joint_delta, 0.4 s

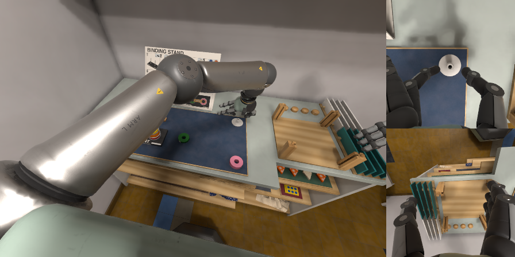R joints -20 129 13 97 -73 35 23, 472 -504 240, 0 0 -100, 0 100 0, 126, tips 0 -75 145, 23 74 147, 0 74 147, -23 74 147. L joints 100 -19 -124 44 -59 14 -114, 694 -113 72, 34 -3 -94, -8 -100 0, 40, tips 0 30 145, 23 -102 129, 0 -28 146, -23 -103 129. Torso joints 673. Base. Head 12 50. Camera 130 13 595, 63 13 -77, 20 -98 0

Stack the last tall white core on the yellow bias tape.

R499500500500501499500500 L464498516473496469475491t500496500i500501500m500504500r500500500 B500500500 E500500
